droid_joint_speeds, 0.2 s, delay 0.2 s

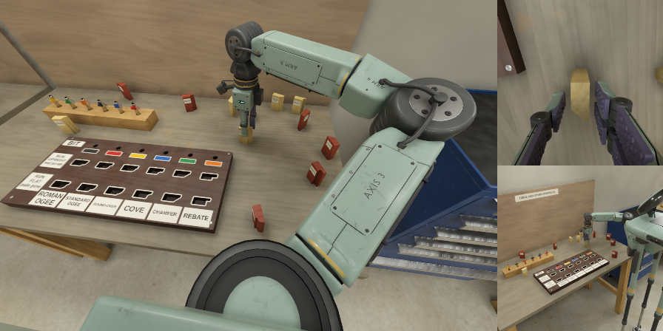R joints 43 110 -83 102 -70 92 -21, 703 89 71, 0 -1 -100, 99 -15 0, 34. Torso joints 607. Base. Head 9 52. Camera 231 11 471, 61 9 -78, 15 -99 0

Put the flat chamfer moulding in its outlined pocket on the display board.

[-0.01, -0.02, -0.03, 0.00, -0.02, -0.02, 0.00, 1.00, 0.000, 0.000, 0.000, 0.00, 0.00, 0.00]
